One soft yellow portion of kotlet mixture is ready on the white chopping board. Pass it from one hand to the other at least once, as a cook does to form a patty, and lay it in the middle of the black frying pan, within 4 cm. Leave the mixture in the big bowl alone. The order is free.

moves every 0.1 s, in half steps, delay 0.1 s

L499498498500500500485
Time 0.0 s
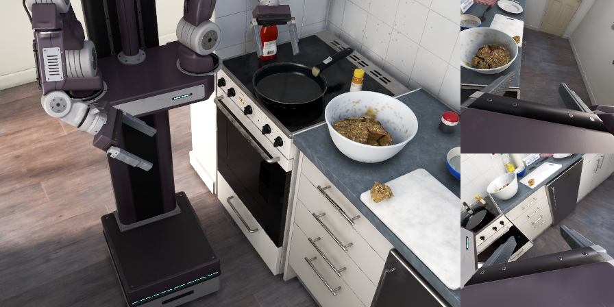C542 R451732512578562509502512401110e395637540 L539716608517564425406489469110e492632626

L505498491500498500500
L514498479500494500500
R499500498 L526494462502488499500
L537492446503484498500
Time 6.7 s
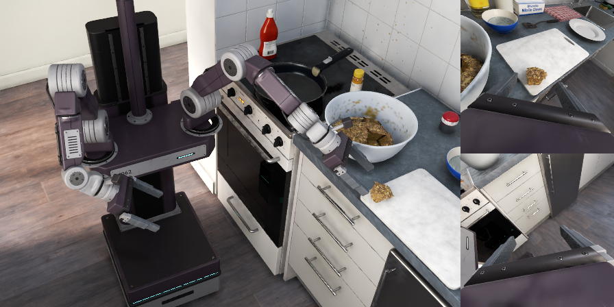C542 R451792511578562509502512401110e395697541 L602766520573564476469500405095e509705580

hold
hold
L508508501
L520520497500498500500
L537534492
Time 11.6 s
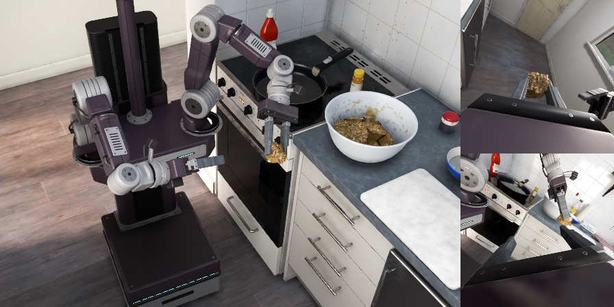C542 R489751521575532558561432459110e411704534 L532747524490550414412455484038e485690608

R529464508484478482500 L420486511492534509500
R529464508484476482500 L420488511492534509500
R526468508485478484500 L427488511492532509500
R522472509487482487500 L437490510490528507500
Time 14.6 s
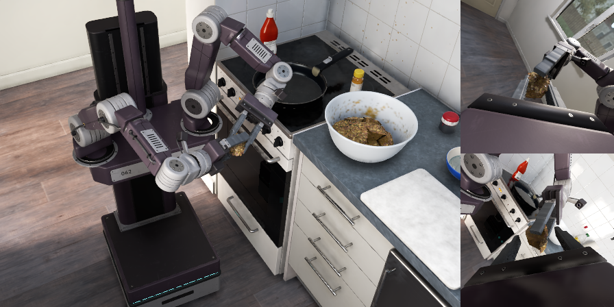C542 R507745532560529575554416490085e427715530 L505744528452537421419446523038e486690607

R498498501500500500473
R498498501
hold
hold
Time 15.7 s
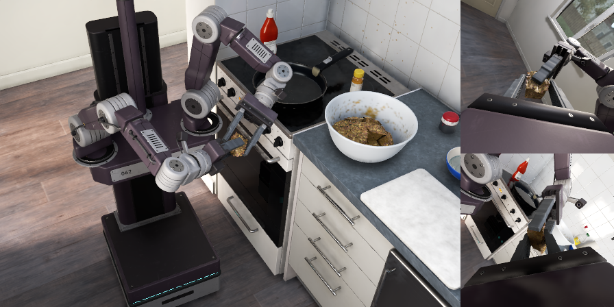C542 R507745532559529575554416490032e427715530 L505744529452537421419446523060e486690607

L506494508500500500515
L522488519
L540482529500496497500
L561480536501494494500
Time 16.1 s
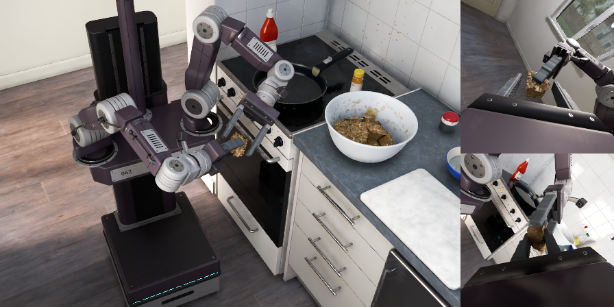C542 R507745532559529575554416490032e427715530 L507743530452537421419446523075e487690607

L574480544502492493500
L587484551505488494500
L592486558505486494500
L592490563507486492500
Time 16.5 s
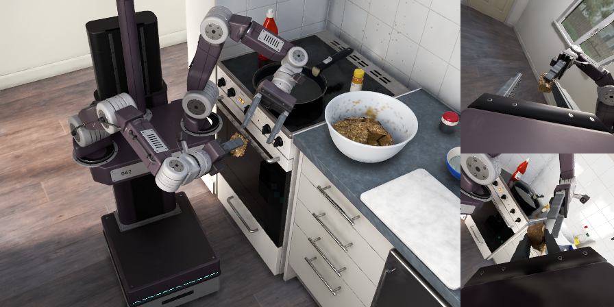C542 R507745532559529575554416490032e427715530 L523739539458541419416449517075e492691608

L588492568508486491500
L586496572510484493500
R499498508501500502500 L581498576510482493497
R503500520502502506500 L576500583510482493500
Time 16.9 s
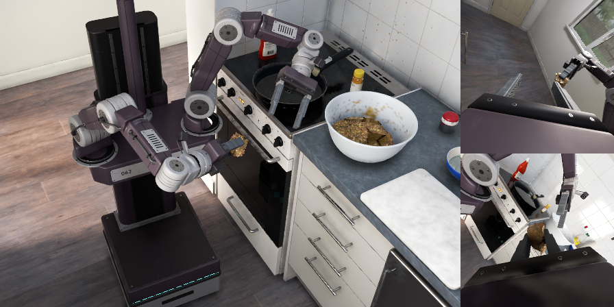C542 R507745532559529575554416490032e427715530 L543737553469547417412453505075e501694611

R508502537503504513500 L573502588511482494500
R513504553502506519500 L568504592514480495497
R518506569501506524500 L562506594514480495500
R521508583503508530500 L557506597512480496497
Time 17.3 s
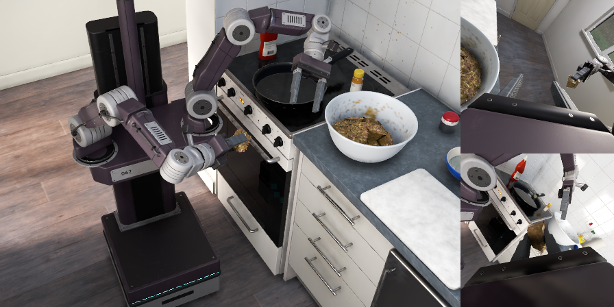C542 R510745539559533574561422487032e427711535 L559738572482555418411456490069e508697617

R524510590504510532500 L553508601513480497500
R526512593502512532500 L547510603515480496497
R526510593502512532500 L539512606515478496500
R526510593503514530500 L533514608513478497497
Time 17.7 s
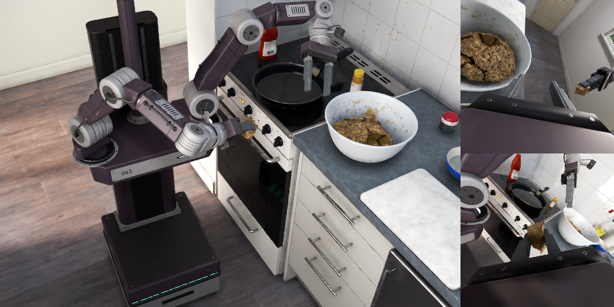C542 R516748558555545571576438481032e428705547 L571740593495563422412460473063e514701625

R528510592502514529500 L529516609513478497500
R531510592504516528500 L523516611514478499497
R531510592505518526500 L517516611514478499500
R531510592506518524500 L510518611514478499497
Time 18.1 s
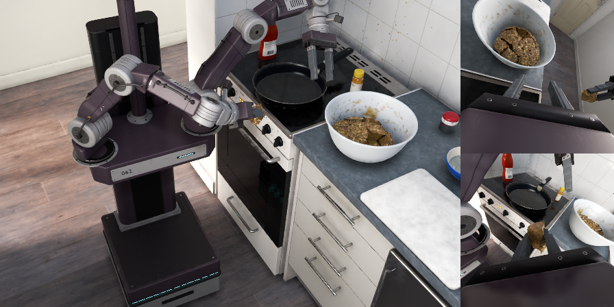C542 R523751578551555566585457471032e430702557 L578743616508570429417465456057e517706634

R532510591506518521500 L503520612514476502500
R535510592506518521500 L498522612514476502500
R535510592507518520500 L493524612514476502500
R537510590509520518500 L489524610514476502500
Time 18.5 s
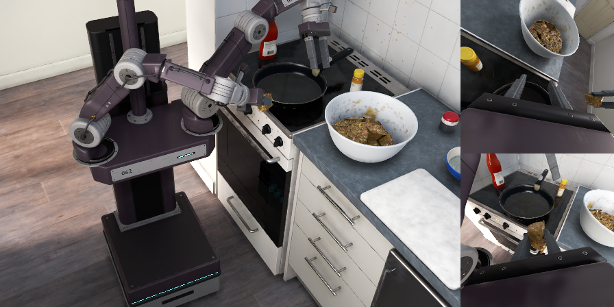C542 R530754599549562562587473458032e434703566 L579748641519576438426469440054e518712644

R538510589511520517500 L482526607514476502500
R541510589511520514500 L476528607514476502500
R543512588513520513500 L471532606514478502500
R545512584511522511500 L467534601512478503500
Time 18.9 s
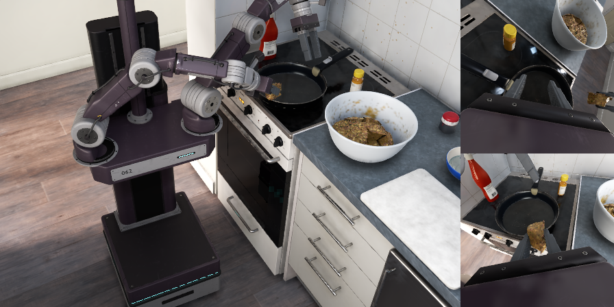C542 R538756618549564559582488445032e441709575 L576753664528582450439475425054e516718654

R543512573512520509500 L467536591511480504500
R540510558509518505500 L470538579510482503500
R535510542507516502500 L477536556507488502500e494534528
R528506526504512499500 L484530535504494502500e499540521
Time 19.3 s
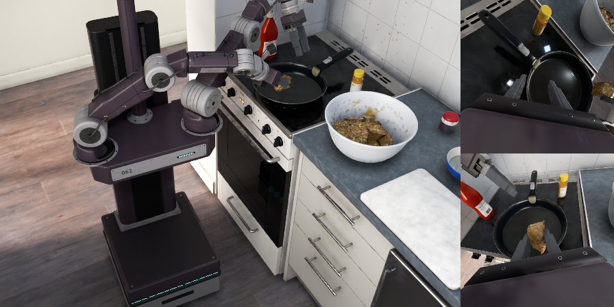C542 R548759635552564556574499433032e449719584 L570761685533586460451479415054e513726663

R517504512503508498500 L492522519504496502500e503534518
R507502502 Le503518508
hold
hold
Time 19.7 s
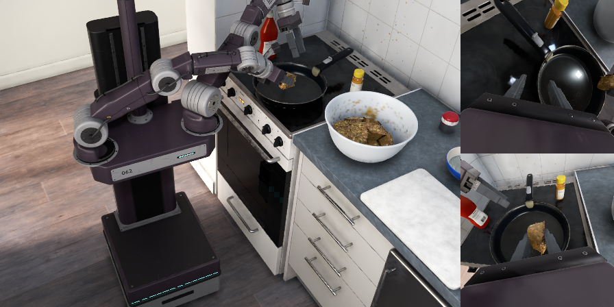C542 R552761639556563554570500428032e452725587 L568766691533587463454481413054e513732667

R498498497
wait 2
R498500494
R498500491
hold
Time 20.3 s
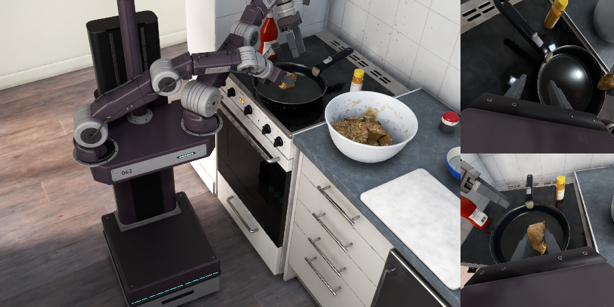C542 R552760639556563554570500428032e452725587 L568766691533587463454481413054e513732667

hold
hold
L496500495500500500491e504510505
hold
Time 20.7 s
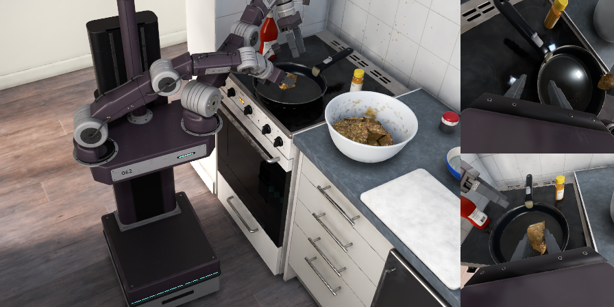C542 R552760638556563554570500428032e452724587 L568766690533587463454481413054e513732667

L504504495499500498500e495476491
L507514490e487440470
R498498497 L508528481
L512538476503500500500
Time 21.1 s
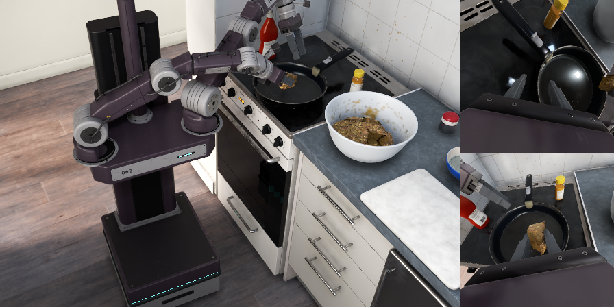C542 R552760638556563554570500428032e452724587 L569768689533586462454480414054e512727665

L513538477
L513534480
L509526483
L506518485
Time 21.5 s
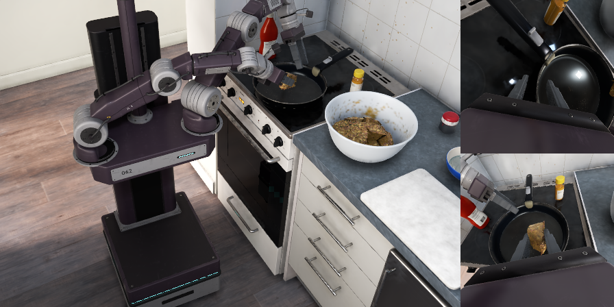C542 R552761638556563554570500428032e452724587 L572777685533587463454480413045e511719659

L504508492
hold
hold
L498498497500500500460
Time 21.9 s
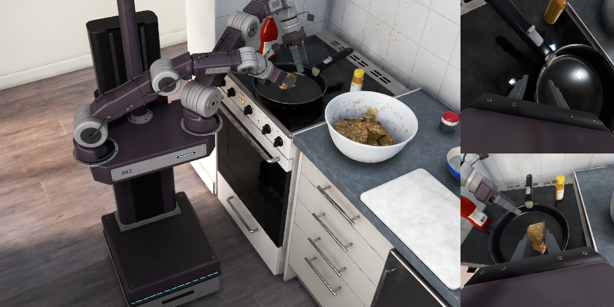C542 R552760638556563554570500428032e452724587 L573779684533587463454481413045e512718658

R498498497 L498498497500500500460
L498498497500500500462
hold
hold
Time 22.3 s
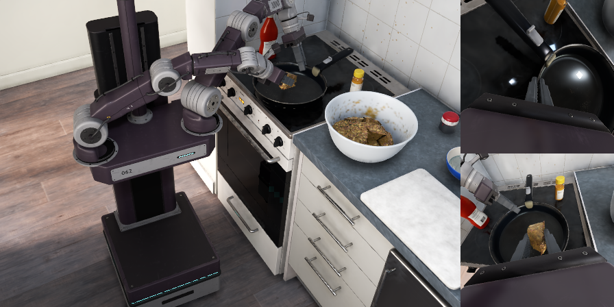C542 R552760638556563554570500428032e452724587 L573779684533587463454481413004e512718658

hold
hold
L497498490
L495498481
L492498470500502500500
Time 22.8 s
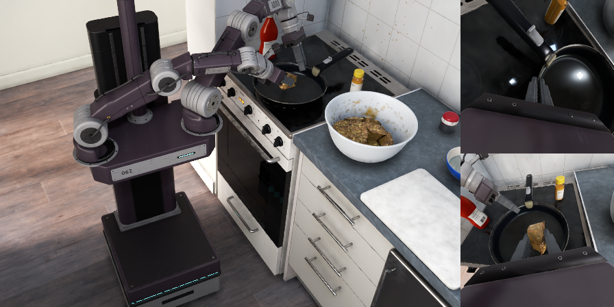C542 R552760638556563554570500428032e452724587 L573779684534587464455481413004e511717657

L489498463
L487498454
L488498449
L489498450
